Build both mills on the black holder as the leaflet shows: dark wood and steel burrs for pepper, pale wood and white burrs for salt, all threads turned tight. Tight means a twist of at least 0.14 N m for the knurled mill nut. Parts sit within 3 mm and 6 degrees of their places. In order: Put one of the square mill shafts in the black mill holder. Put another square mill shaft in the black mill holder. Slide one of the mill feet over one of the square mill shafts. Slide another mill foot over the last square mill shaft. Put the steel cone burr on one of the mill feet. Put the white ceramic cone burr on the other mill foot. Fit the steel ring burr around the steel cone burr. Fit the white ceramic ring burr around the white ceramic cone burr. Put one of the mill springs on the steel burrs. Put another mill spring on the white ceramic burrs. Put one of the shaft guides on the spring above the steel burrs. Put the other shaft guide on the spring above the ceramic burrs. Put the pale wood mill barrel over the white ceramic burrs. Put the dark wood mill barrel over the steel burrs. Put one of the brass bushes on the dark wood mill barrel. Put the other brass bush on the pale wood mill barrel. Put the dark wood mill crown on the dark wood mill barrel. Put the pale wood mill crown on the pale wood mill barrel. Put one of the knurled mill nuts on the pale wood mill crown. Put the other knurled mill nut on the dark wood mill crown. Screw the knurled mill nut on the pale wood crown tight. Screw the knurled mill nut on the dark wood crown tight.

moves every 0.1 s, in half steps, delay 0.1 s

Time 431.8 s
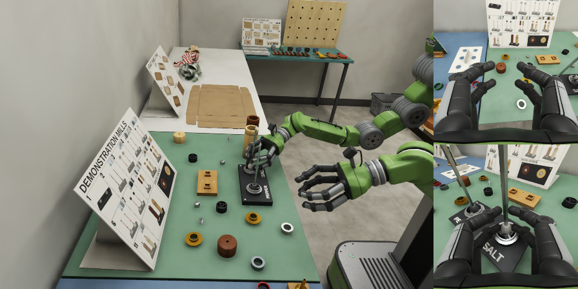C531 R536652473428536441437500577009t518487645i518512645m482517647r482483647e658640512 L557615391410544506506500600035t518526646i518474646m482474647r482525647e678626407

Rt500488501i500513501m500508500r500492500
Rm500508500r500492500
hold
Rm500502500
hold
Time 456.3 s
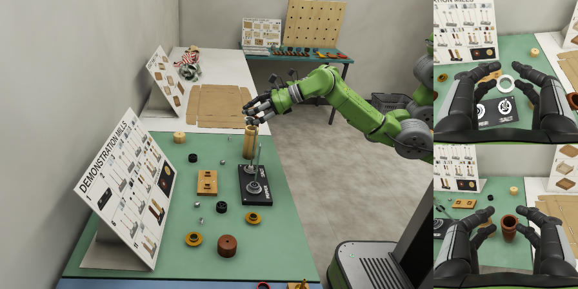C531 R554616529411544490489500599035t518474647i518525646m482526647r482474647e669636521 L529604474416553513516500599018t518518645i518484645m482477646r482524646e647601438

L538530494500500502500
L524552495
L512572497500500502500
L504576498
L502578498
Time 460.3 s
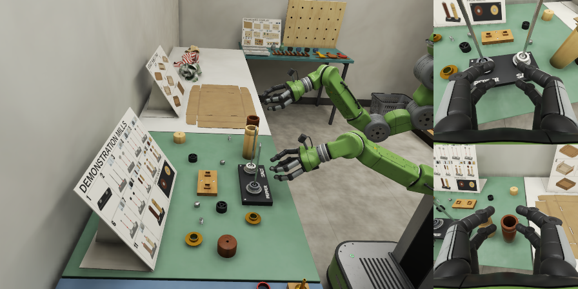C531 R554616529411544490489500599035t518474647i518525646m482526647r482474647e669636521 L557647455416552516519500598034t518525646i518475646m482474646r482526646e679630422

L491514394500508500500t500498500m500502500r500498500
L454512406500508500500t500494498i500509498m500508498r500492498
L427510421500506500500t500499500i500501500m500501500r500499500
L410508433500506500500t500501500
L407506438i500496501r500502501
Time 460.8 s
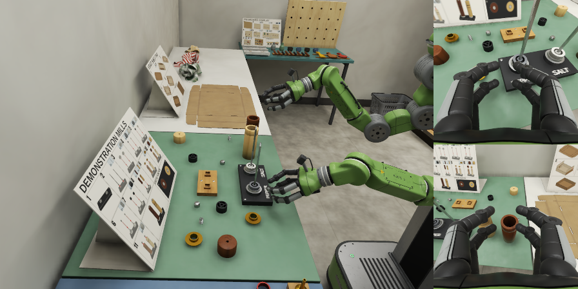C531 R554616529411544490489500599035t518474647i518525646m482526647r482474647e669636521 L547650432418552522526500597023t518520646i518481646m482480646r482521646e677631416

L407502440500504500500m500499500
L409502441500506500500
L411504443500506500500
L416504447500504500500
L435502459498502500500
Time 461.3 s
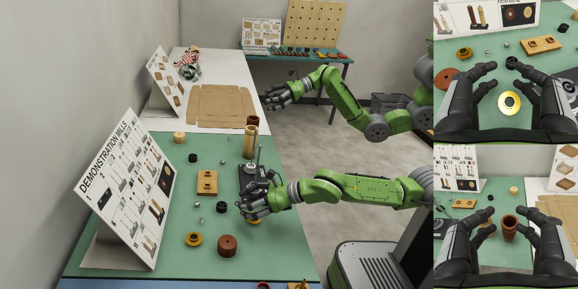C531 R554616529411544490489500599035t518474647i518525646m482526647r482474647e669636521 L523652416419552527531499595028t518522646i518478647m482478646r482522647e653623409

L457500472498502500500
L480500486
hold
hold
hold
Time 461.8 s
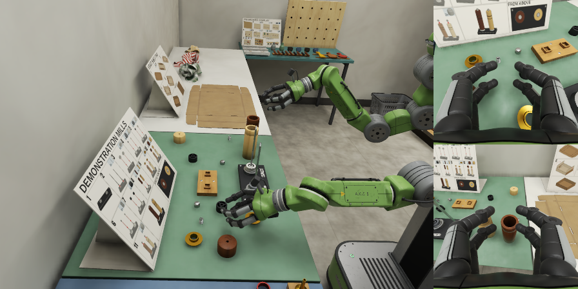C531 R554616529411544490489500599035t518474647i518525646m482526647r482474647e669636521 L514653411420553528532500595028t518522646i518478647m482478646r482522647e641617405

hold
hold
L500498502
hold
L502498502
hold
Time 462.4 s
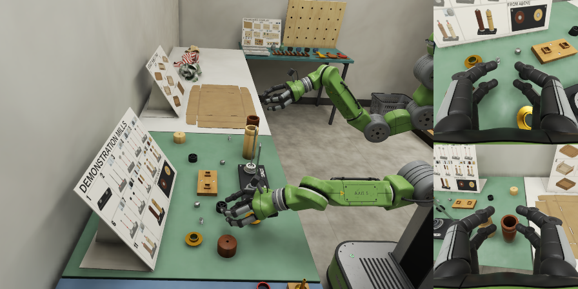C531 R554616529411544490489500599035t518474647i518525646m482526647r482474647e669636521 L514653411420553527532500595028t518522646i518478647m482478646r482522647e641617405

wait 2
B503500500
B513500500
L500500500 B526500500
B534500501
B535500501
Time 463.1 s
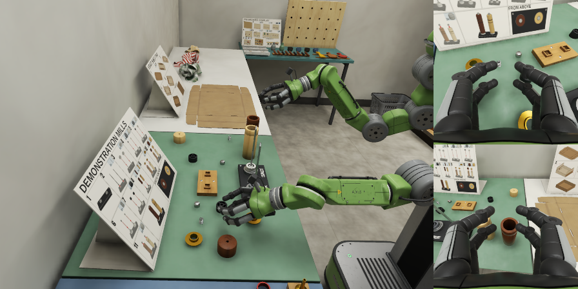C531 R551614529410543490489500599035t518474647i518525646m482526647r482474647e664636521 L510652411419552527532500595028t518522646i518478647m482478646r482522647e636617405

B529500500
B517500500
hold
hold
hold
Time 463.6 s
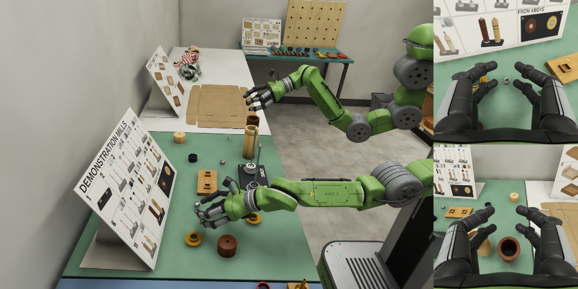C531 R536616528411544490489500599035t518474647i518525646m482526647r482474647e652636520 L496654411420553527532500595028t518522646i518478647m482478646r482522647e625617405

hold
hold
hold
hold
hold
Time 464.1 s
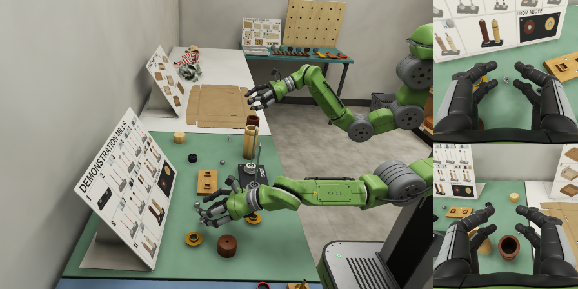C531 R537616528411544490489500599035t518474647i518525646m482526647r482474647e652636520 L497654411420553527532500595028t518522646i518478647m482478646r482522647e624617405

hold
hold
L492510505
L485522510
L483528510
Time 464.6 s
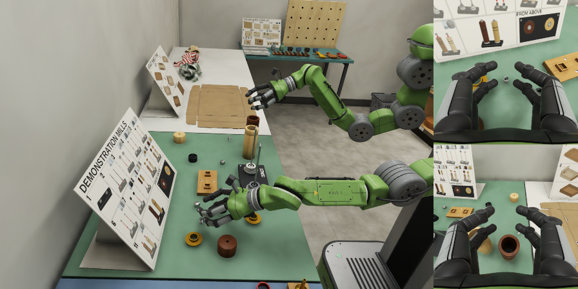C531 R537615528411544490489500599035t518474647i518525646m482526647r482474647e652636520 L497654411419553527532500595028t518522646i518478647m482478646r482522647e624617405

L485526508t500498500i500503500m500502500r500497500
L488526505500500500500t500492500i500509500m500508500r500491500
L490522505t500489500i500512500m500512500r500489500
L496514502t500497499i500505498m500505498r500495498
L500502502t500499500i500502500m500501500r500498500
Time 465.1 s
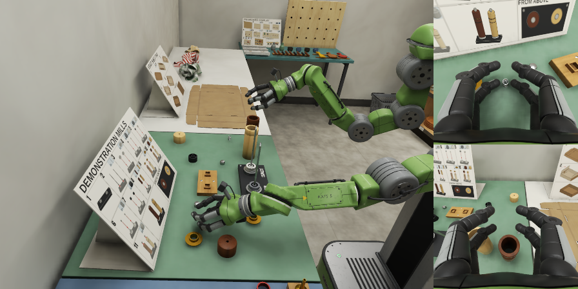C531 R537616528411544490489500599035t518474647i518525646m482526647r482474647e652636520 L492661413420553527532500595014t518515646i518485647m482484647r482515647e619615405

Li500501500m500501500r500499500
Lt500496499i500504499m500505499r500495499
Lt500497499
Li500503499m500504499
hold
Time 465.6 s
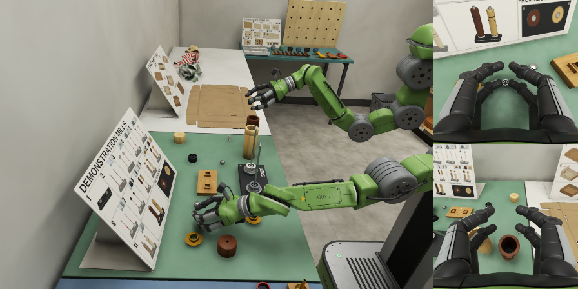C531 R537616528411544490489500599035t518474647i518525646m482526647r482474647e652636520 L492662413420553527532500595006t518511645i518490645m482487646r482513646e618615405

L504496500
hold
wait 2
L502498500
hold
hold
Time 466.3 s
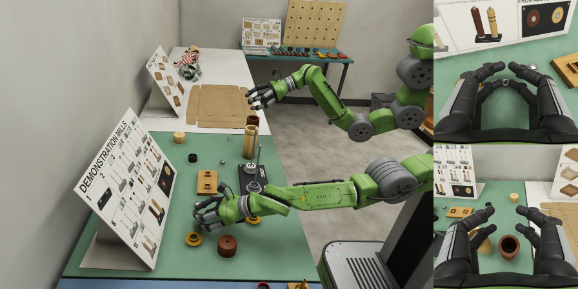C531 R537616528411544490489500599035t518474647i518525646m482526647r482474647e652636520 L492662413420553527532500595004t518511645i518491645m482487646r482512646e618615405

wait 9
L506480501
L511460505500498500500
L522438518500494500500
L535426528500490500500
L544416534500488500500
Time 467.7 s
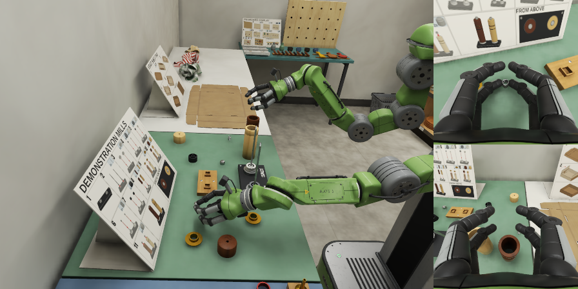C531 R537616528411544490489500599035t518474647i518525646m482526647r482474647e652636520 L494655414419553526530500595004t518511645i518491645m482487646r482512646e622615407

L546412537500488500500
L544410538500488500500
L544412538500488500500
L544412538500488500500
L544412538500488498500
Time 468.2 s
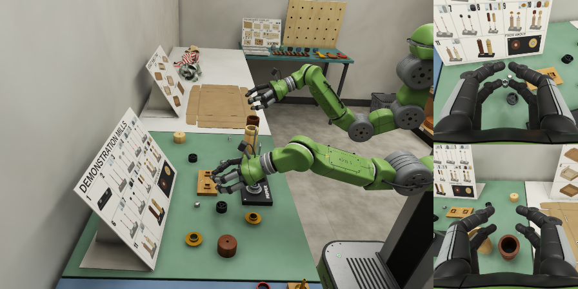C531 R537616528411544490489500599035t518474647i518525646m482526647r482474647e652636520 L505632423417553517520500598004t518511645i518491645m482487646r482512646e634614414

L546412537500488498500
L548412537500486500500
L553422543500486500500
L560432550500486500500
Re498498500 L566456555500486498500e524508532
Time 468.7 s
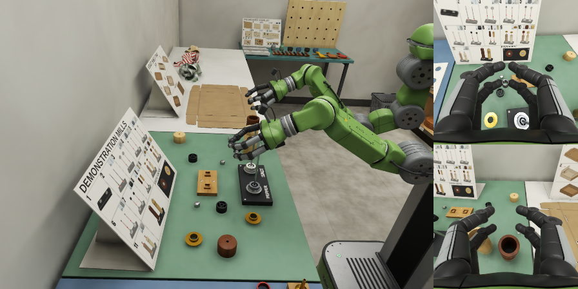C531 R537616528411544490489500599035t518474647i518525646m482526647r482474647e652636520 L518610433415553507508500600004t518511645i518491645m482487646r482512646e641609420

Re498496500 L566476553500488498500e523520530
L553492543500490498500
L537498530500494500500
L520502516
hold
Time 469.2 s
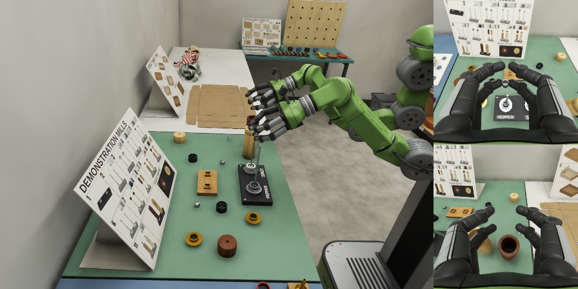C531 R537616529411544490489500599035t518474647i518525646m482526647r482474647e652636520 L532604445415553499498500600004t518511645i518491645m482487646r482512646e648611426

hold
L502500498
hold
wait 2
L504500498
hold
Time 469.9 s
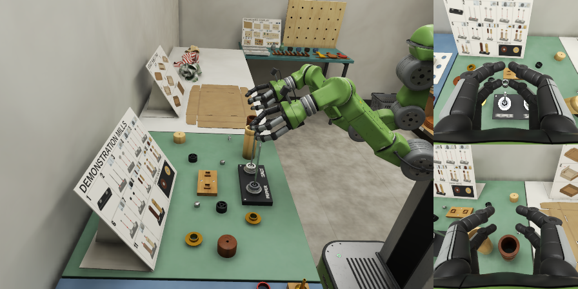C531 R537616528411544490489500599035t518474647i518525646m482526647r482474647e652636520 L532604446415553499498500600004t518511645i518491645m482487646r482512646e648612426

hold
hold
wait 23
L514502501500500502500
L526504501498500504500
L522506500
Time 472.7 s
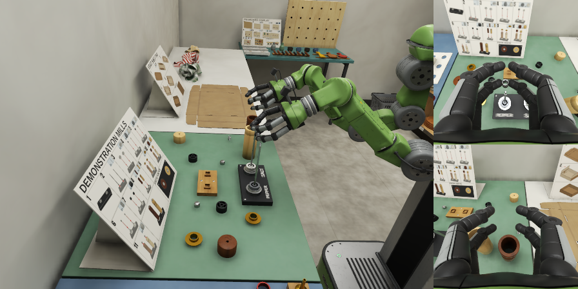C531 R537616528411544490489500599035t518474647i518525646m482526647r482474647e652636520 L533605446415553499498500600004t518511645i518491645m482487646r482512646e649612426

L510508499
L502512498
L502514498
L502518498
L502522500
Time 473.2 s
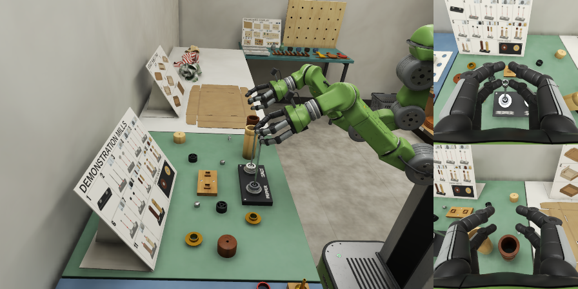C531 R537616528411544490489500599035t518474647i518525646m482526647r482474647e652636520 L536608446414551498498501600004t518511645i518491645m482487646r482512646e652615425

L502534500
L504546500
L502560498
L502568498
L502572500
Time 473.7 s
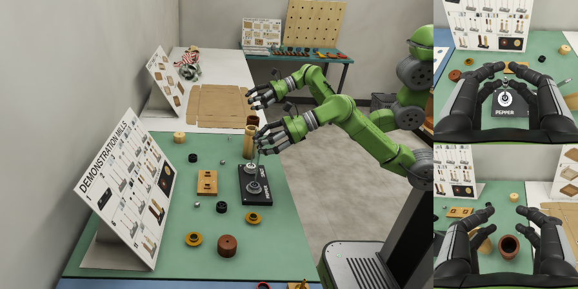C531 R537616528411544490489500599035t518474647i518525646m482526647r482474647e652636520 L536618446414552498498501600004t518511645i518491645m482487646r482512646e655620424

L504574500
L504572500
L502570498
L502564498
L502558500
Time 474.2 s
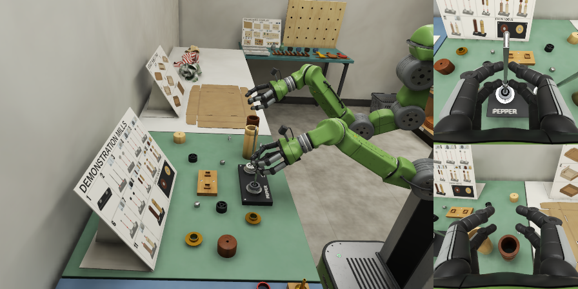C531 R537616528411544490489500599035t518474647i518525646m482526647r482474647e652636520 L536637446414552498498501600004t518511645i518491645m482487646r482512646e660627423

L504542500
L504526500
L502516500
L502516500
L502508498t500502500i500497500m500500499r500500499
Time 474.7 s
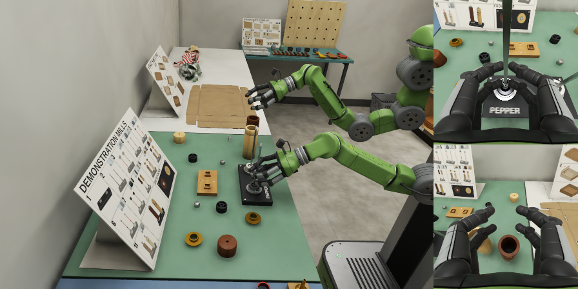C531 R537616528411544490489500599035t518474647i518525646m482526647r482474647e652636520 L536648446414551498498501600004t518511645i518491645m482487646r482512646e661630422

Lt500507501i500491501m500495500r500505500
Lt500510501i500488501m500492500r500509500
Lt500508501i500490502m500492501
hold
Li500497500
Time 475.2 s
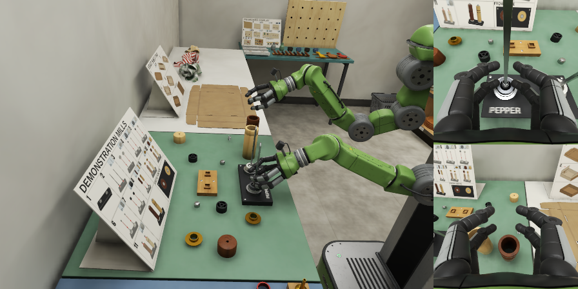C531 R537616528411544490489500599035t518474647i518525646m482526647r482474647e652636520 L536649446414551498498501600024t518520646i518481646m482480646r482520646e662630422

Lm500499500r500501500
hold
hold
R497504512500494500500t500501500m500499500r500501500 L518488500
R489512529502486498500t500504499i500495499m500494499r500505499 L536476498
R479520550502478498500t500502500i500498500m500498500r500502500e486492518 L550462493e533510490
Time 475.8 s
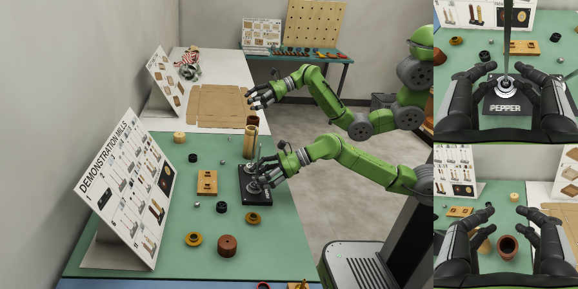C531 R536617530411544487486500599034t518475647i518525646m482525647r482475646e652636521 L538647446414551498498501600028t518522647i518478646m482478647r482522646e662630422

R475526563502470498500t500502500i500498500m500497500r500503500 L550454481500500502500
R469530572502466496500t500503499i500496499m500496499r500504499 L533450450500502502500
R467532572502464496500t500501500i500499500m500498500r500501500 L510450421500502504500
R470538560502464496500t500503499i500496499m500496499r500504499 L494452404500502504500
R473544547504464498500t500499501i500502501m500502501r500499501 L489454401500504504500
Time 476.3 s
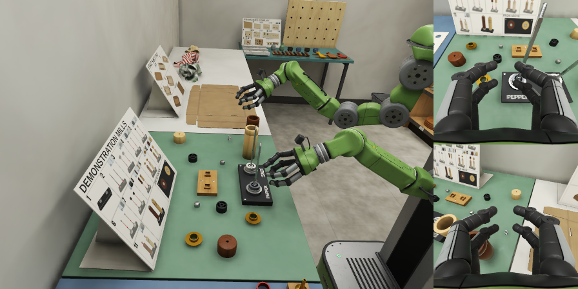C531 R529625546420547464458500591026t518479646i518521646m482520646r482479646e642629534 L546636434413549500500500600028t518522647i518478646m482478647r482522646e671631418

R477548531504466498500i500502501 L491454400500504504500
R479554514504466496500i500502501 L491452400500502504500
R481560496504464496500 L491452400500502504500
R484564482504464496500r500499500 L489454401500504504500
R487566471504468498500 L490456405500504504500
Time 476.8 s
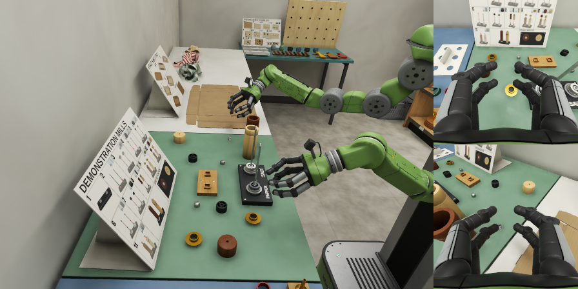C531 R523640550437551441431499572028t518478647i518522647m482522647r482479647e629619546 L543624408412546503503500600028t518522647i518478646m482478647r482522646e668628413

R488562467504472498500 L493460412500502504500
R493548471502476498500 L497468430
R496530478502484498500 L497478452500500502500
R501514490 L499488476
R504504496502498498500
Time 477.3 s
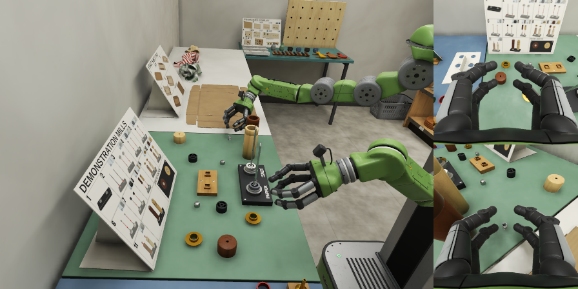C531 R520653543452552429417500556028t518478647i518522647m482522647r482478647e617608550 L540616391411544505506500600028t518522647i518478646m482478647r482522646e662624407

hold
hold
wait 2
R502496498
R502496496
L502500498
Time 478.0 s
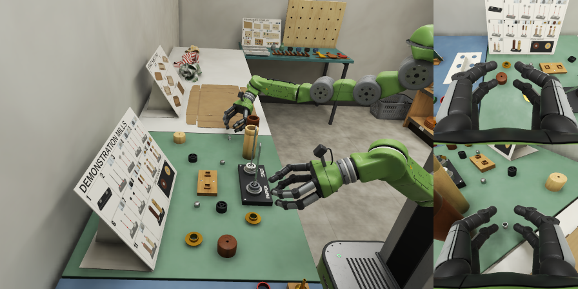C531 R520653543453553429417500556028t518478647i518522647m482522647r482478647e617608550 L540615390410544505505500600028t518522647i518478646m482478647r482522646e662624407

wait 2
L502498500
R504504496
R503514490500500502500
R502524484
R498528482
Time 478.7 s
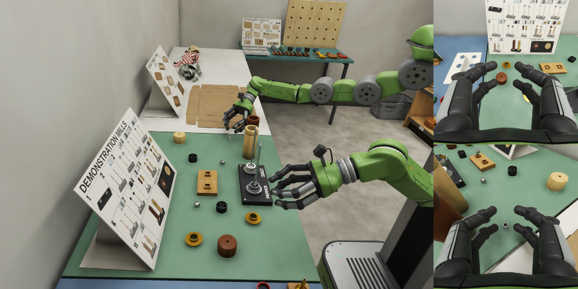C531 R520655542453553429417500556028t518478647i518522647m482522647r482478647e617608549 L540615391410544505505500600028t518522647i518478646m482478647r482522646e662624407

R494526483t500506500i500495500m500494500r500506500
R495522487t500511500i500489500m500488500r500511500
R497516490t500503499i500496499m500495499r500504499
Rt500503499i500494498m500494498r500506498
Rt500504500i500496500m500496500r500504500
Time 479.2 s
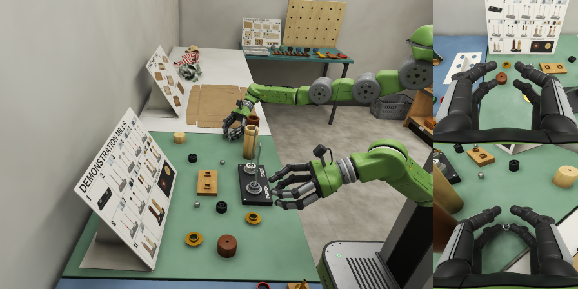C531 R519662539453553429417500555013t518486647i518515646m482514647r482485647e614608549 L540615391410544505505500600028t518522647i518478646m482478647r482522646e662624407

Rt500504501i500497501r500503501
R504498498t500503501i500497501m500502501r500498501
Rt500501499i500498499m500496498r500504498
hold
R500488496500502500500t500503499i500497499m500493498r500507498
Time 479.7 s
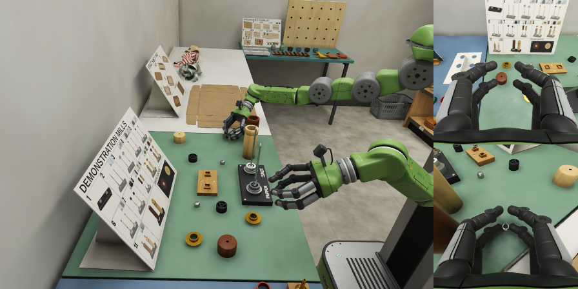C531 R519662539453553429417500556006t518489647i518511646m482513647r482486647e614608548 L540615391410544505505500600028t518522647i518478646m482478647r482522646e662624407

R495468494500504500500
R480450484500508500500
R457440470500516500500
R437434458500524500500t500498501i500502501m500498500r500503500
R429430455500526500500
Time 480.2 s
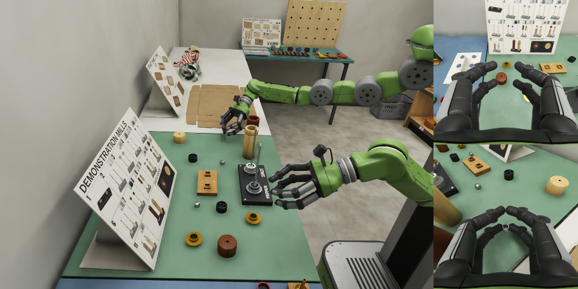C531 R513653536448553433421500561000t518492646i518508645m482512647r482487647e615609545 L540615391410544505505500600028t518522647i518478646m482478647r482522646e662624407

R429428453500526502500m500497499r500504500 L502500498
R433426453500528502500m500496499r500505499
R448426443500532502500m500495498
R472424431502534500500r500506498
R505430419500534500500m500494498
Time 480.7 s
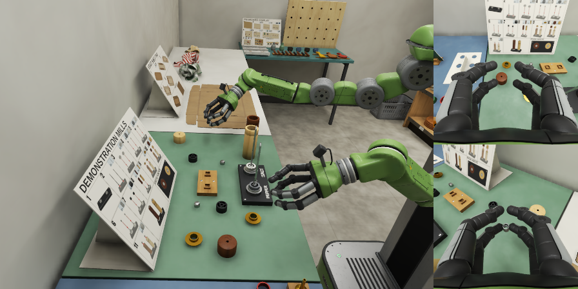C531 R495635524434553447438500578004t518490647i518510646m482513648r482488648e611605534 L540616391411544505505500600028t518522647i518478646m482478647r482522646e662624407

R537438416500532502500
R560450417500530502500m500494498r500507497
R570456418500528500500m500493497
R572460420500526500500
R572462422500526500500m500492497r500507497
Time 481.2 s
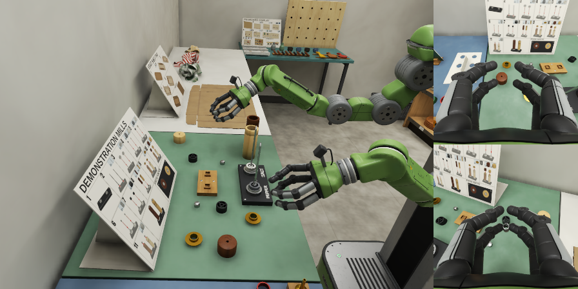C531 R504620503421553468463500593004t518490647i518510646m482512647r482488647e624617517 L540615390410544505505500600028t518522647i518478646m482478647r482522646e662624407

R572462422500526500500r500508497
R572462420500526498500m500492497
R570462422500526498500m500491497
R569464426500524498500r500509496
R558470438502520498500m500490497
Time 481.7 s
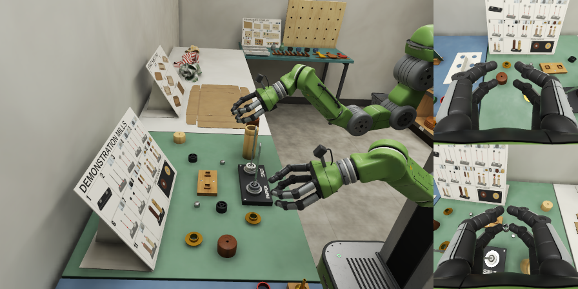C531 R522609483416552488486500599004t518490647i518510646m482512647r482488647e637621504 L540616390410544505505500600028t518522647i518478646m482478647r482522646e662624407

R541478455502516498500
R525488473502510500500r500510496
R511496489500504500500m500489496
hold
R502500502m500489495r500511496
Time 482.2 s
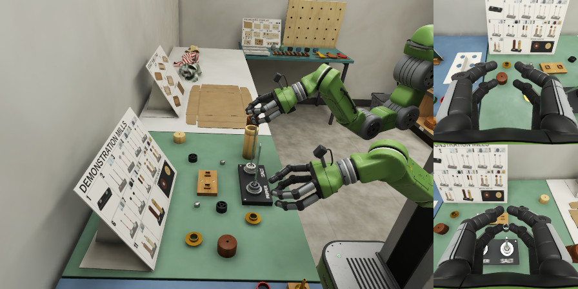C531 R532604473415552499498500600004t518490647i518510646m482512648r482488647e641620496 L540616390410544505505500600028t518522647i518478646m482478647r482522646e662624407

Rm500488495
hold
Rm500488495r500512496
R510500501r500512495
R522504502500500502500r500513495
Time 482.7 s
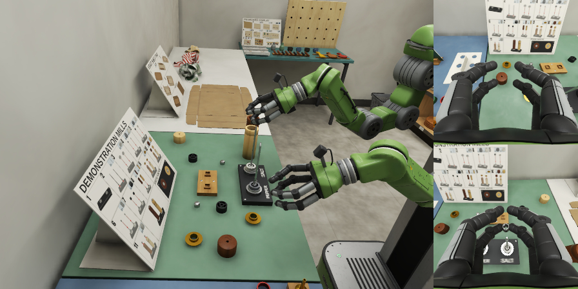C531 R532604473415553498498500600004t518490647i518510646m482512647r482488647e641619496 L540616390410544505505500600028t518522647i518478646m482478647r482522646e662624407

R526506501502500504500m500487494
R516506502
R506508501r500514494
R500514500m500487494
R500516500
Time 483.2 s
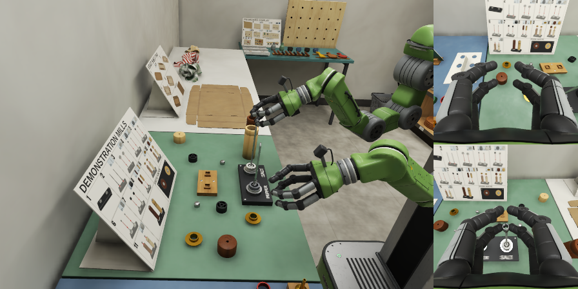C531 R536607473414551499498499600004t518490647i518510646m482511647r482488647e645622497 L540616390410544505505500600028t518522647i518478646m482478647r482522646e662624407

R502518502m500486494
R504528502r500515494
R504540502
R502552502
R502564502m500485493r500516493
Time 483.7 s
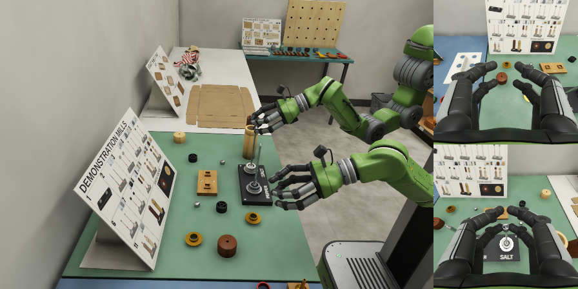C531 R536614473414551499498499600004t518490647i518510646m482511647r482488647e647626498 L540616390410544505505500600028t518522647i518478646m482478647r482522646e662624407

R502572502
R502572502
R502572502r500517493
R502574502m500484493
R502568500
